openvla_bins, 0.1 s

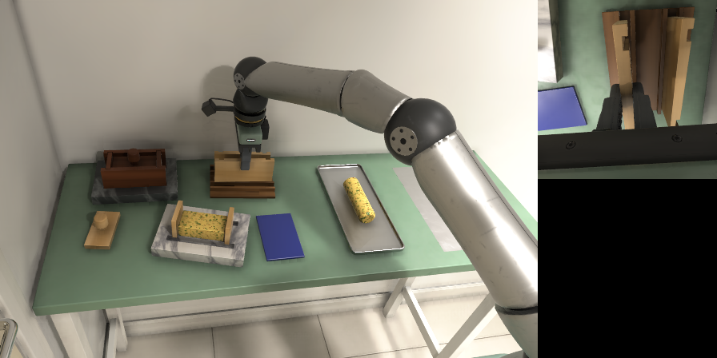R -57 -39 975, -11 75 66, -14 -67 73, 11. Camera 711, 11 -74 -66

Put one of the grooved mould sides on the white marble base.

128 123 122 131 109 111 1
